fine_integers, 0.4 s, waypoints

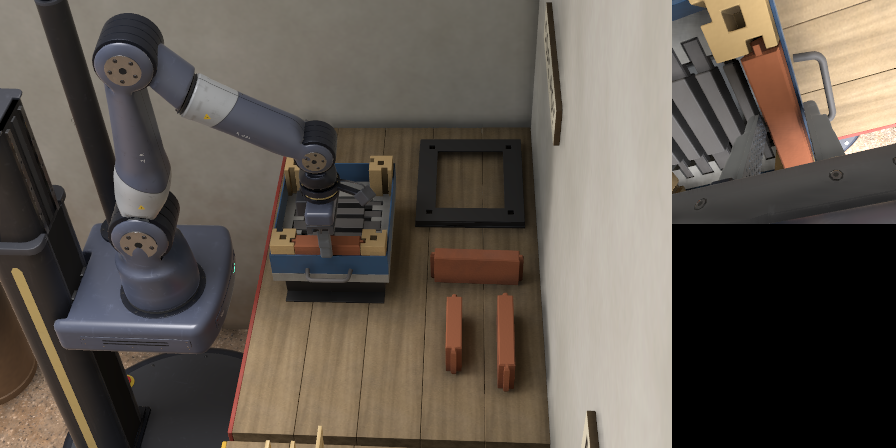R 384 22 161, 0 0 -100, 1 -100 0, 38. Base. Camera 642 -1259 1465, -13 71 -69, 99 11 -8
38379,2192,16111,-31399,-189,-67,3777,0,0,0

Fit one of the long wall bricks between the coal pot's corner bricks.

40390,1191,20148,-31352,-1782,-91,4277,4,6,0
